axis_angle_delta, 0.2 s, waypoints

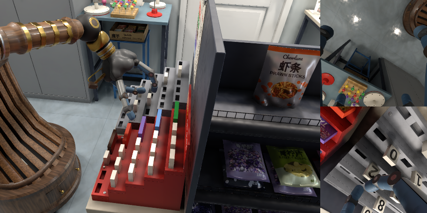R 783 -44 143, 59 11 -80, -19 98 0, 195, tips 0 -142 158, -10 0 161, 0 140 160, -45 0 179. L 426 614 403, 0 0 -100, 0 -100 0, 195, tips 0 110 179, 110 0 179, 0 -110 179, -110 0 179. Camera 1040 -727 665, -21 75 -62, 96 29 4

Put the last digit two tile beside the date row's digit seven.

right position: 0.4 0.1 -2.4; rotation: 0.02 -0.83 0.55 0.5; thumb: 0.0 0.0 0.0; index: 0.0 0.0 0.0; middle: 0.0 0.0 0.0; ring: 0.0 0.0 0.1
left position: 0.0 0.0 0.0
